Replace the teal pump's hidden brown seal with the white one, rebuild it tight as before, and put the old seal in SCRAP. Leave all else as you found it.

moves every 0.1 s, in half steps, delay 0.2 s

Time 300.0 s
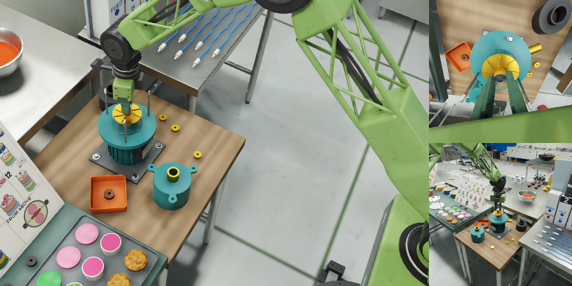C551 R468749468499600500507500600023e543605431

hold
hold
hold
R500496500
hold
hold
R500496500500500500511
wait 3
R500502500499492499500
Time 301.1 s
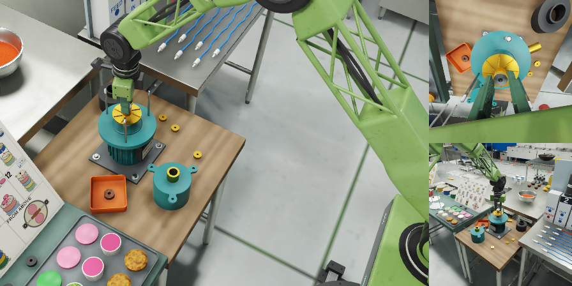C551 R468748468499600500507500600034e543605430

R500502500500478500500
R500502500500458500500
R500500500500438500500
R500502500500426500500
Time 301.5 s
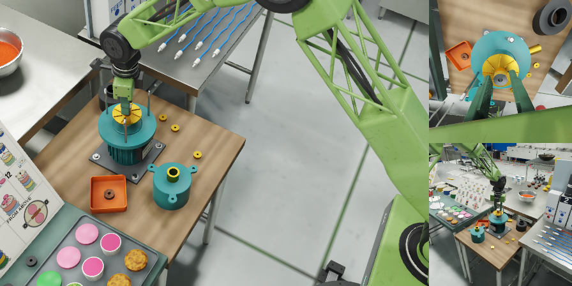C551 R468749468500600500495500600034e543605431

R500502500500420500500
R500500500500420500500
R500500500500420500500
R500500500500420500500
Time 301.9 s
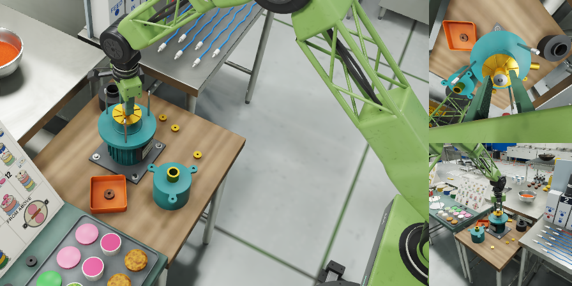C551 R468749468500600500442500581034e543606431

R500500500500420500500
R500500500500420500500
R500500500500422500500
R500500500500422500500
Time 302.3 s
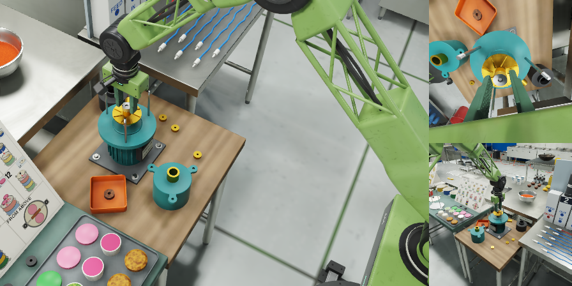C551 R468749468500600500406500533034e543606431

R500500500500420500500
R500500500500420500500
R500500500500420500500
R500500500500420500500
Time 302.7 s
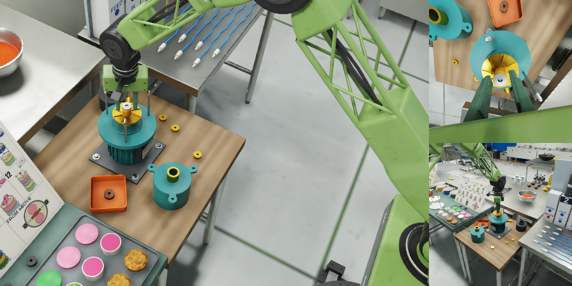C551 R468749468500600500404500473034e543606431

R500500500500420500500
R500500500500420500500
R500500500500422500500
R500500500500422500500
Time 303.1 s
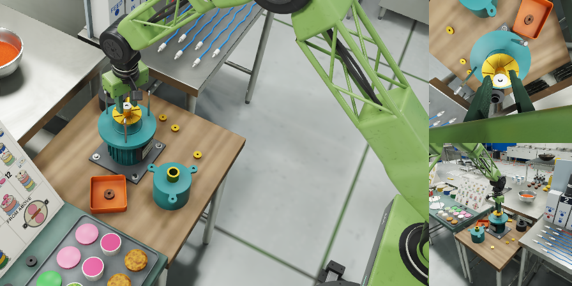C551 R468749468500600500437500423034e543605430

R500500500500420500500
R500500500500420500500
R500500500500420500500
R500500500500420500500
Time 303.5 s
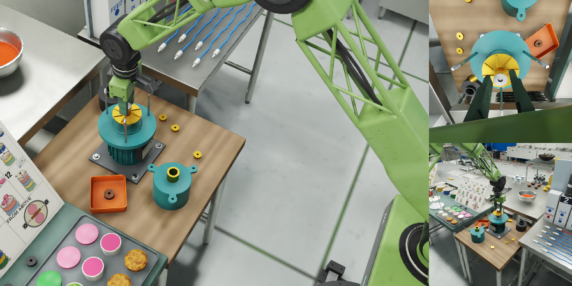C551 R468749468500600500492500400034e543605430

R500500500500420500500
R500500500500420500500
R500500500500420500500
R500500500500422500500
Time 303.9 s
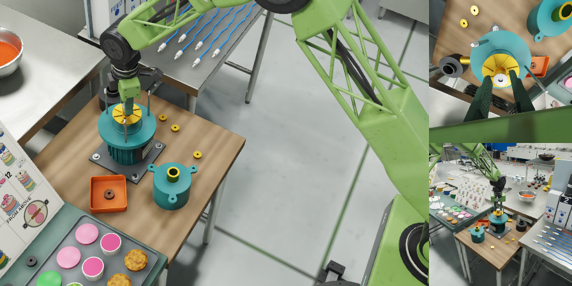C551 R468749468500600500551500414034e543605431

R500500500500422500500
R500500500500420500500
R500500500500420500500
R500500500500420500500
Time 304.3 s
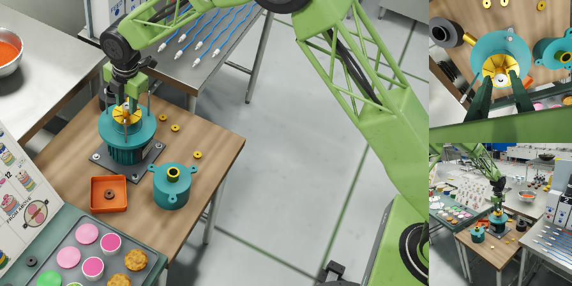C551 R468749468500600500591500459034e543605431

R500500500500420500500
R500500500500420500500
R500500500500420500500
R500500500500422500500
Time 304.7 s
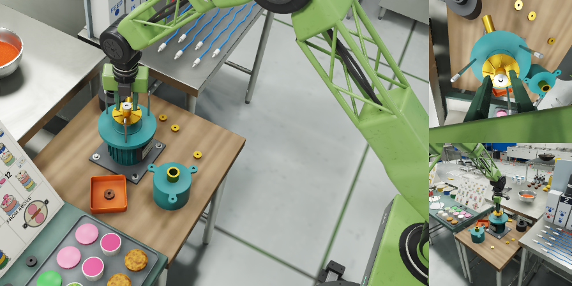C551 R468749468500600500598500519034e543606431

R500500500500436500500
R500500500500468500500
R500500500500492500500
hold
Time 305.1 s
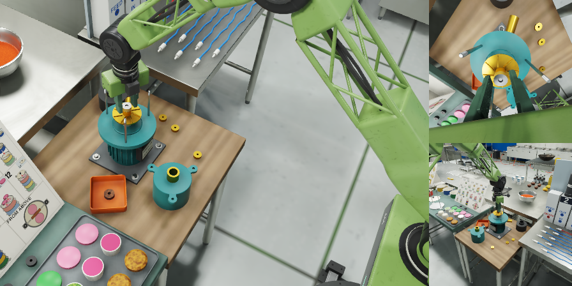C551 R468749468500600500576500565034e543606431

R500500500500500500466
hold
hold
hold
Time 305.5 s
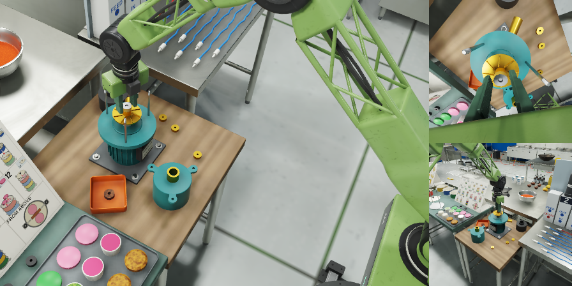C551 R468749468500600500576500566026e543606431

hold
hold
R500500500500516500500
R500500500500548500500
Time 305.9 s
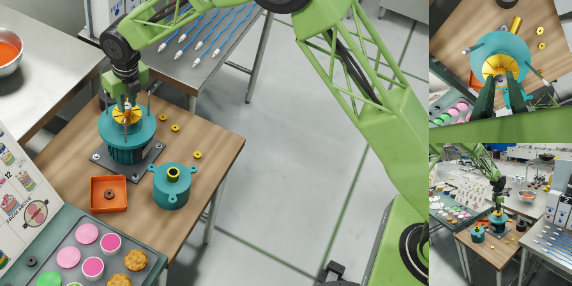C551 R468749468500600500576500565023e543606431

R500500500500570500500
R500500500500578500500
R500498500500578500500
R500498500500578500500
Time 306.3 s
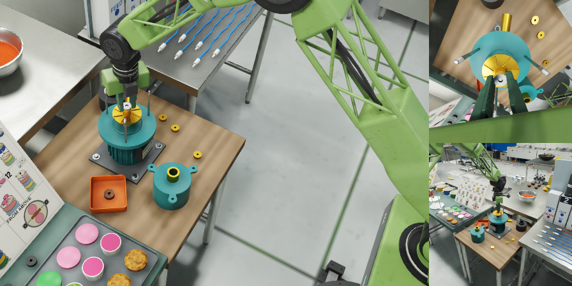C551 R468749468500600500595500532023e543606431

R500498500500580500500
R500498500500580500500
R500498500500578500500
R500498500500578500500
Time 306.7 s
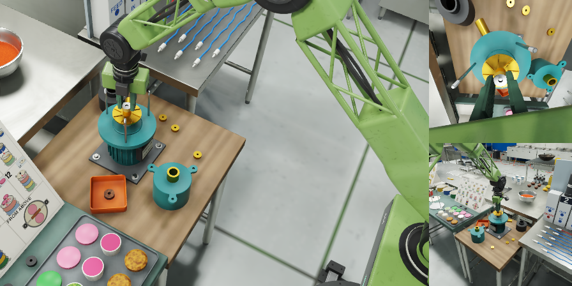C551 R468749468500600500596500472023e543605431

R500498500500578500500
R500498500500580500500
R500498500500580500500
R500498500500578500500
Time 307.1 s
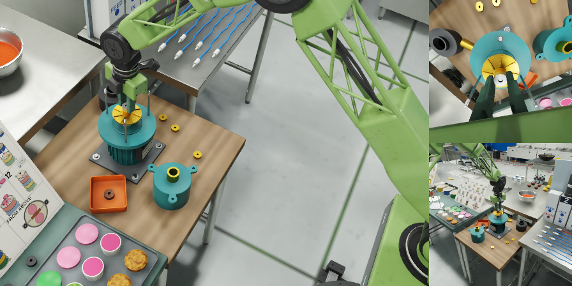C551 R468749468500600500564500423023e543605431

R500498500500578500500
R500498500500578500500
R500498500500580500500
R500498500500580500500
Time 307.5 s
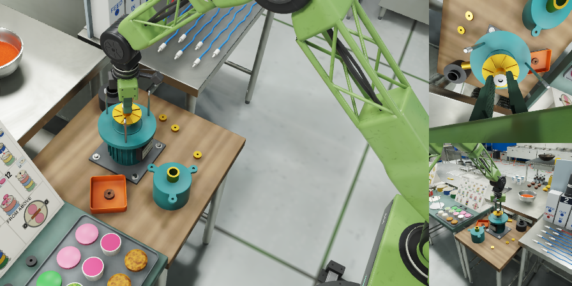C551 R468749468500600500508500400023e543605431

R500498500500578500500
R500498500500578500500
R499498501499578499500
R499498501499580499500
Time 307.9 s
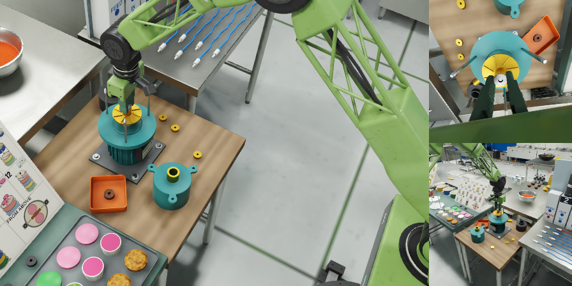C551 R468749468500600500450500413023e543605430

R499498501500580500500
R499498501500578500500
R499498501500578500500
R499498501500578500500
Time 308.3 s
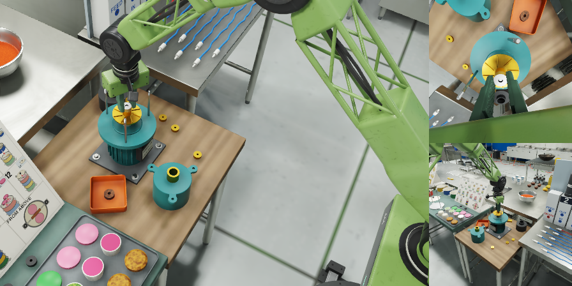C551 R468749468500600500410500457023e543606431

R499498501500580500500
R500498500501580499500
R500498500501578499500
R501498501500578500500
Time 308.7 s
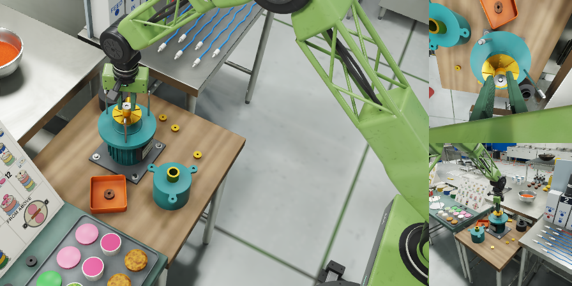C551 R468749468500600500401500516023e543606431

R501498501500578500500
R501498501500578500500
R500498500500580500500
R500498500500580500500
